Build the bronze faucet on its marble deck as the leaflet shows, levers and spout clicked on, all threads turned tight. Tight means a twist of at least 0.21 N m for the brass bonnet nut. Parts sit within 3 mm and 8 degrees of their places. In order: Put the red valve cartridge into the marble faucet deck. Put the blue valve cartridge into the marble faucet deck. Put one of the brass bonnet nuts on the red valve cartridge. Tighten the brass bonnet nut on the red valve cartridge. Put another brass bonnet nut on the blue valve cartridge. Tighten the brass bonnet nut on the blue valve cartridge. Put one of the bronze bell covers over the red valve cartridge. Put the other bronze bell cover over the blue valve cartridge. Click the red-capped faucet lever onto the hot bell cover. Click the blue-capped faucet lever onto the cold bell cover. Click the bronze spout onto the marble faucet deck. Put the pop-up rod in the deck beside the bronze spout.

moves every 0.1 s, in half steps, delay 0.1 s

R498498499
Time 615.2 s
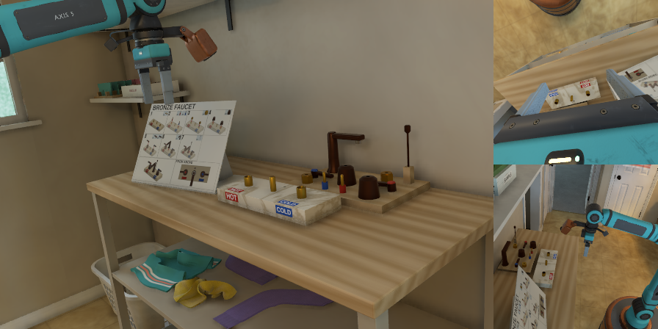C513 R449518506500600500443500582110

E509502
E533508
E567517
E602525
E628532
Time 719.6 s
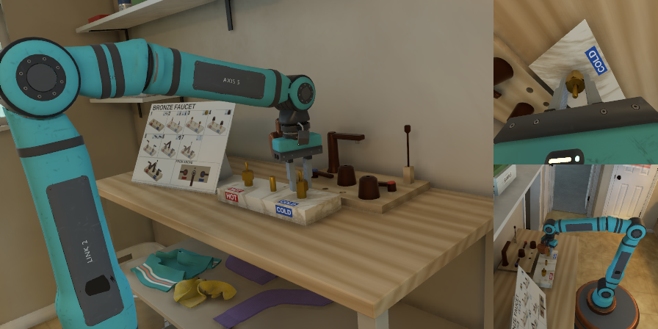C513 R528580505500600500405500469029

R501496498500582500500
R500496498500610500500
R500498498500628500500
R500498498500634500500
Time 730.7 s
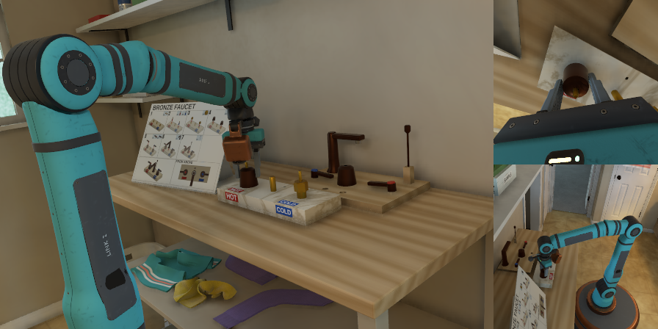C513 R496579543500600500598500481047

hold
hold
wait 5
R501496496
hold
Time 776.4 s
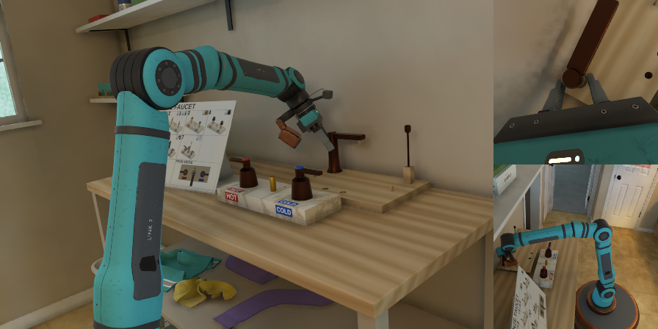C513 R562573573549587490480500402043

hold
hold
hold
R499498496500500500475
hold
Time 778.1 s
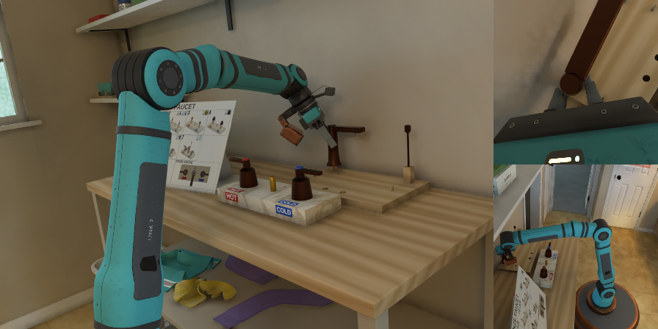C513 R563566573549587490480500402030

R465416460500540500500
R439430432500562498500
R414450409499580498500
R401470398500590500500
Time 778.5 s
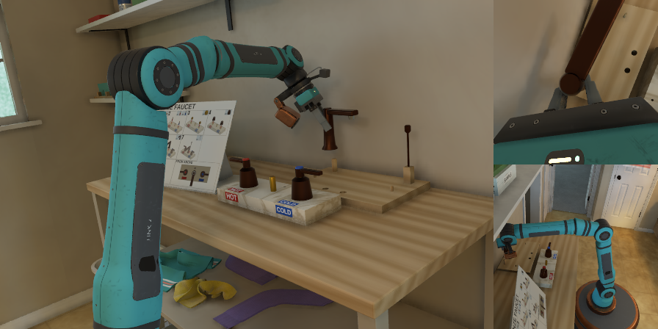C513 R557553566545587479456501410030

R396484393498592501500
R395492392498594501500
R393496392499592501500
R392498394499594502500
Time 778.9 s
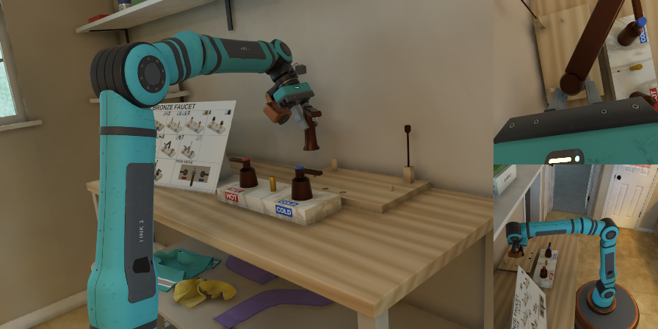C513 R542551550530587461420501440030

R391500396499592502500
R393504399497590501500
R404512410498580501500
R419520424500564502500
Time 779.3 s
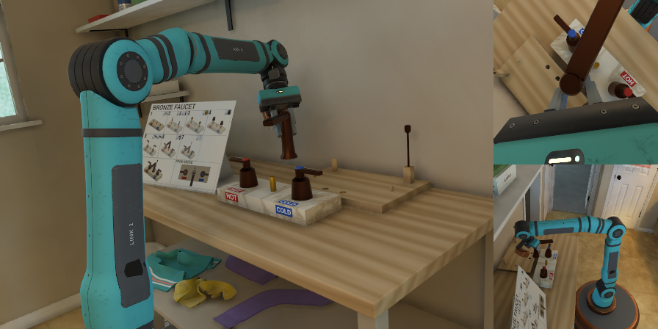C513 R523551533505587451400501491030

R447530451500540502500
R471532473500520500500
R490526492
hold
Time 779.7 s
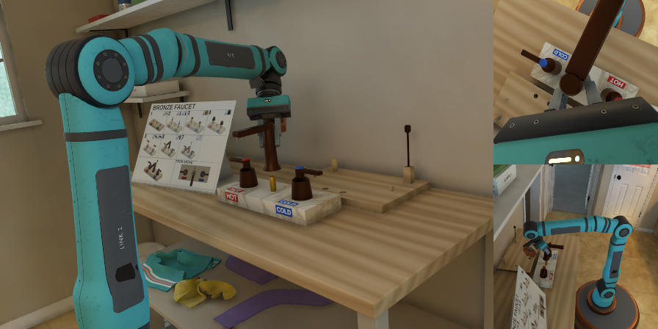C513 R512556523490587451402500520030

hold
hold
R497500497
R497504496
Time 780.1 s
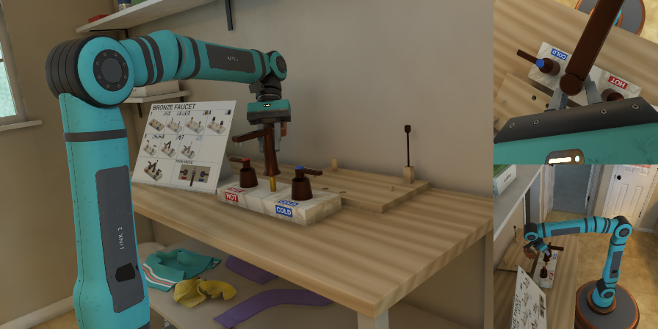C513 R512558523490587451402500521030

R497510496
R500514498
R500522498
R500528498
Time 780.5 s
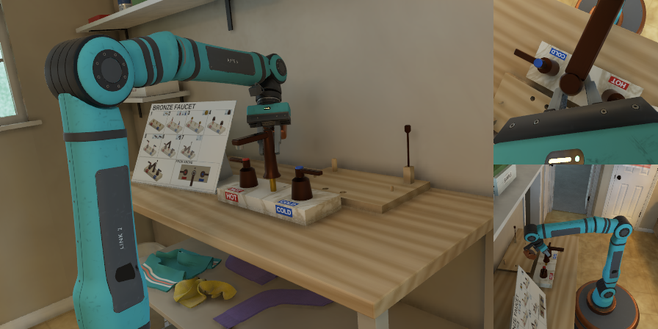C513 R512560523490587451402501521030

R500532498
R500532498
R500530498
R498526498
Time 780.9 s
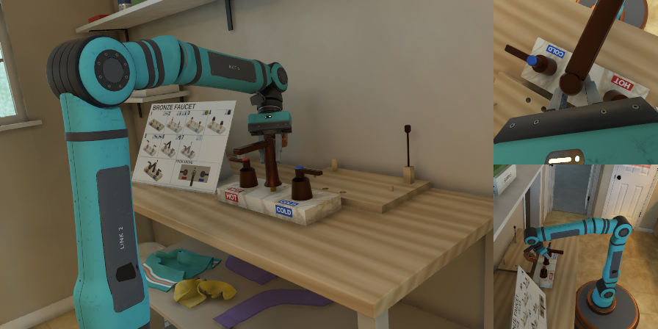C513 R512567523490587451402500521030

R497522497
R497518497
R499516494
R499518494
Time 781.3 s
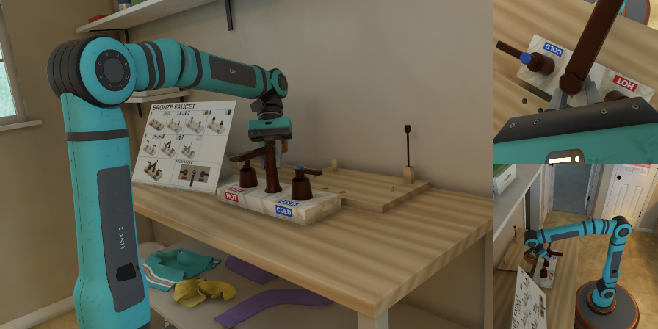C513 R512569523490587451402501521030

R498520492
R498524492
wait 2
R499514494
R499506496
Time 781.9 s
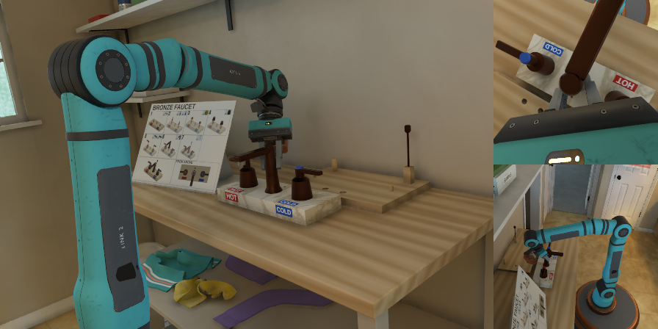C513 R512570523490587451402501521030

R499498496
R499494496
hold
R499492496
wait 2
R499494496500500500514
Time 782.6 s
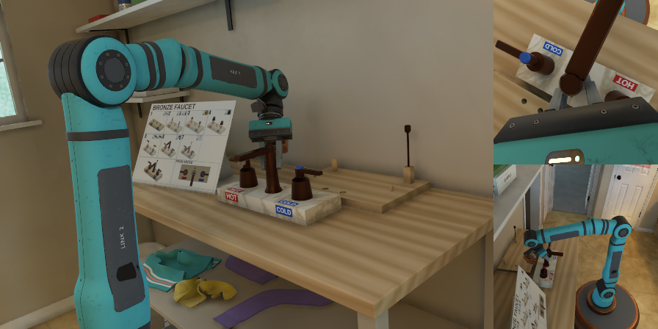C513 R512570523490587451402500521030

hold
hold
hold
hold
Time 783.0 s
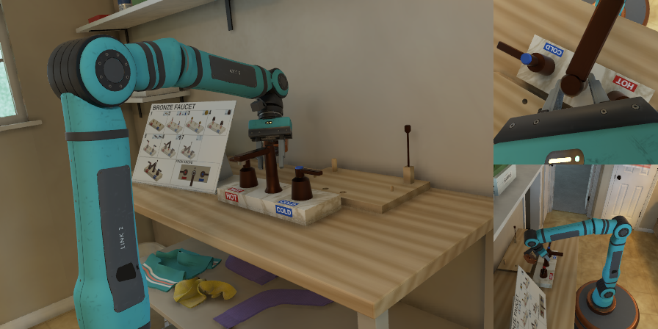C513 R512569522490587451402500521044

hold
R499486506
R501472514
R506448527
R508428537
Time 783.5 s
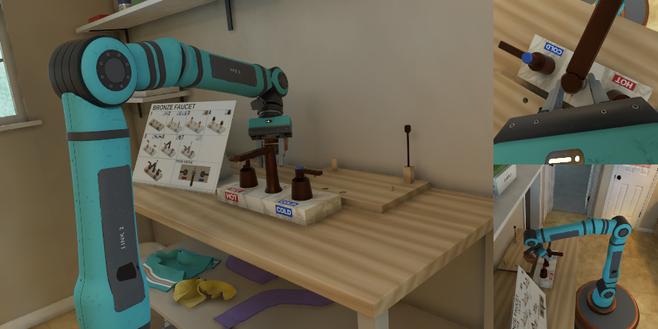C513 R512567524490587451402500521044

R511412545502498500500
R518404547502492500500
R549404541504468499500
R586412532504444501500
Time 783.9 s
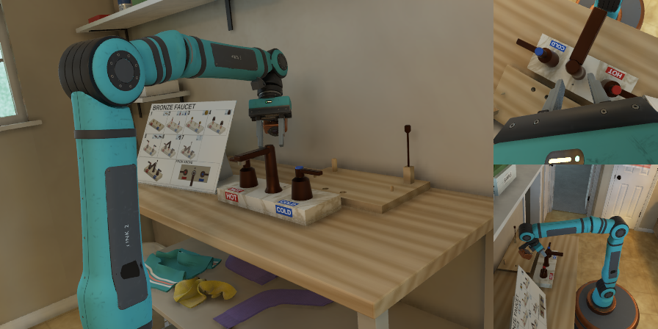C513 R514554531491587452402500519044

R621434512506422501500
R642456494508414502486
R653476481508410500500
R656484475508410502500
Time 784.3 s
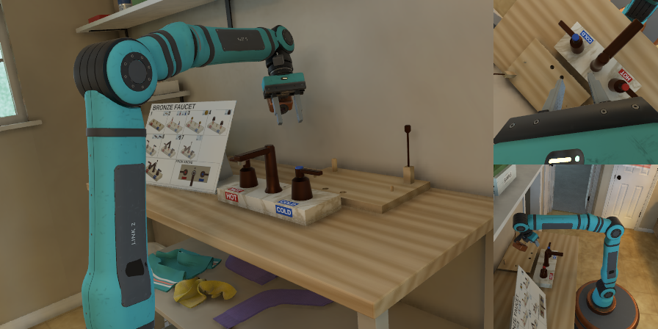C513 R532542535508589455402499481038

R655492472508410503500
R655496471507410504500
R653498470507410504500
R650500472507408504500
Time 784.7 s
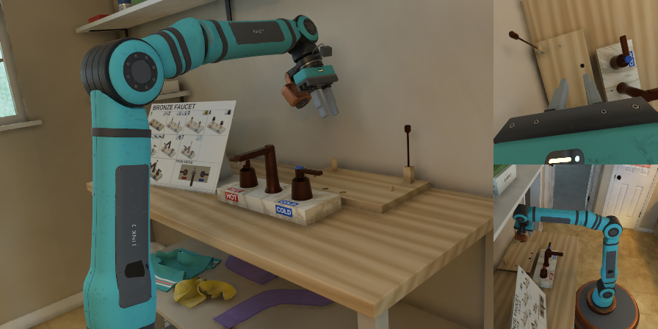C513 R558540531526591469425499434030

R648504472505410506500
R643508474503412505500
R630514476502426504500
R607520480503442501500
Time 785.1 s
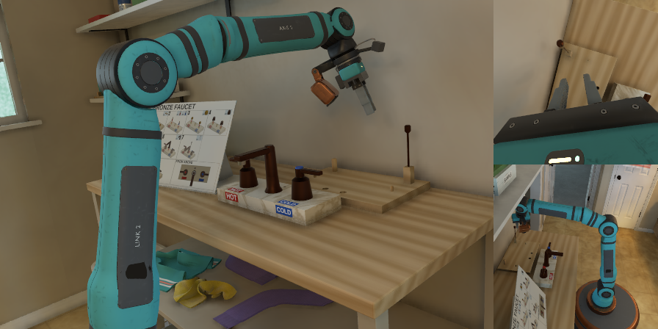C513 R583541527534594489469499405030

R573526485502464502500
R541528491500482500500
R518520497
hold
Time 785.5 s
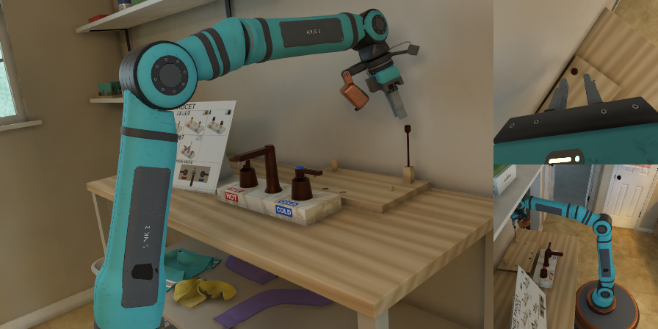C513 R599546525533594499496500400030

hold
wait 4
R496498500
hold
hold
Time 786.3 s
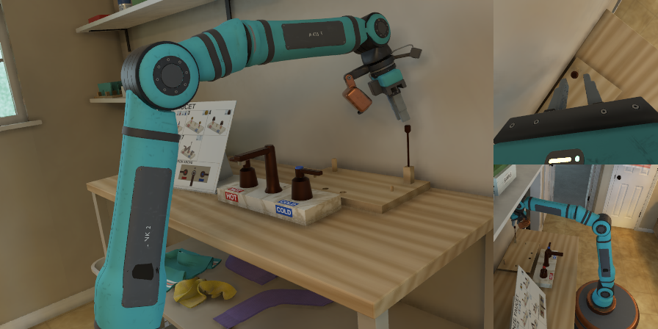C513 R600547525534594499496500400030

hold
R502506500
R508516502
R512528502
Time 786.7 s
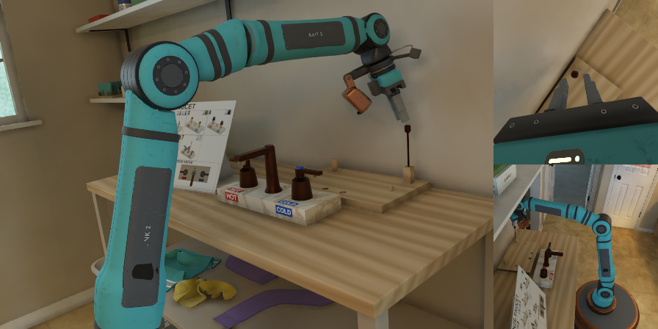C513 R600548525534594499496500400030

R512534502
R510532500
R508528500
R506516498
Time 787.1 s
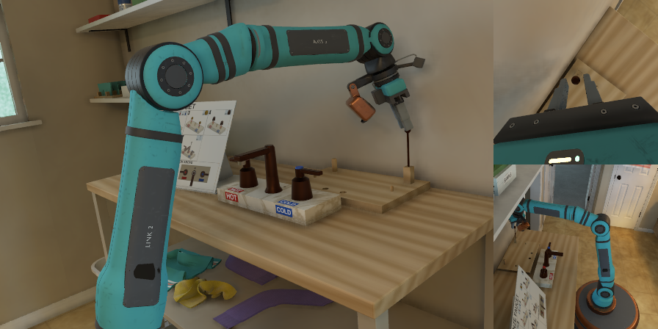C513 R602554525534594499496500400030

hold
hold
R498496500500500500477
R498498500
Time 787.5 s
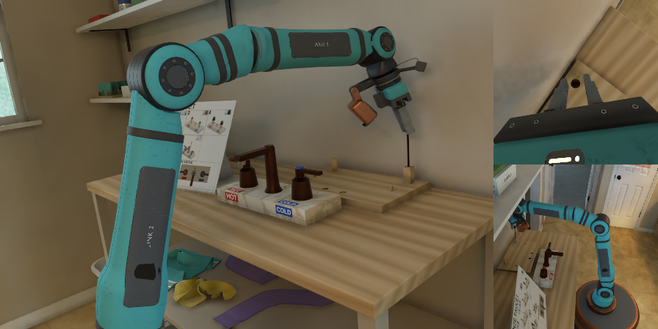C513 R603555525534594499496500400029

R498498500
hold
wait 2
R498484500
R498468500
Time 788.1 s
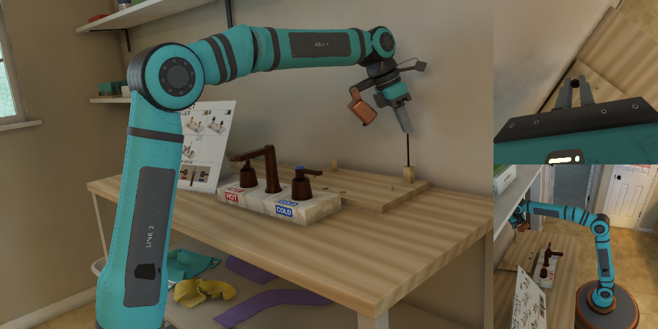C513 R603555525534594499496500400014

R498446498
R498432498
R498424498
R496424498
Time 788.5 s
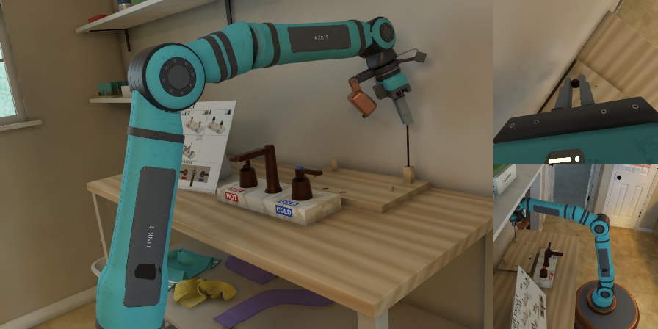C513 R603547525534594499496500400014

R481428487500510500500
R461436473500522500500
R436452457500548500500
R415470449500568500500
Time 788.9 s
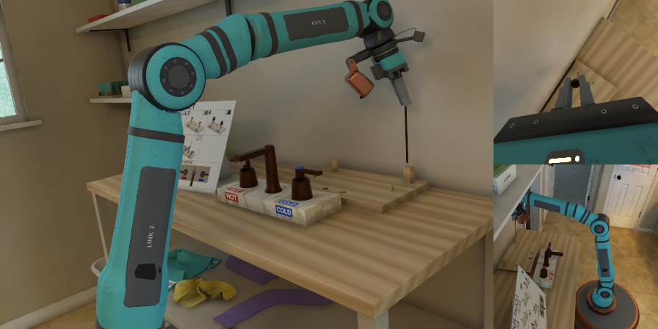C513 R599535522534594496489500401014

R401486451500584500500
R394490454500590500500
R389494464500592500500
R388496471500592500500
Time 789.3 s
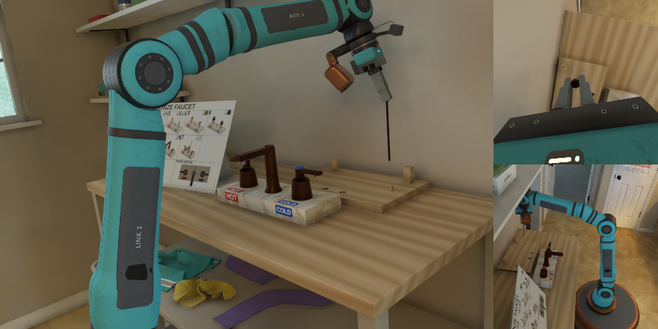C513 R585532515530594483449500414014

R385496481498592501500
R382498490500592503500
R381498501500592503500
R382498510502592501500
